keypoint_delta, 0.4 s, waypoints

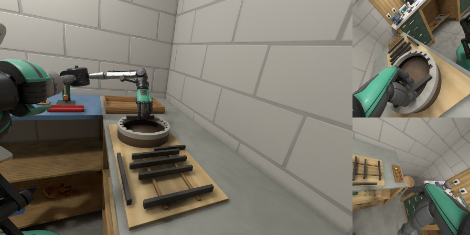R -275 46 217, 0 100 0, 95 0 -30, 96, tips 15 -12 123, 21 106 124, 4 106 125, -13 107 122, -28 104 102. L -143 306 821, 1 100 0, -33 1 94, 9, tips 15 -34 124, 21 -58 126, 4 -57 125, -13 -56 121, -28 -56 109. Camera 1239, 5 33 94, 99 -15 0

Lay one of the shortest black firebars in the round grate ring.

R500500500500500500500500498 L501491497498501506502501494t500503499i500497500m500497500r500495500l500495500
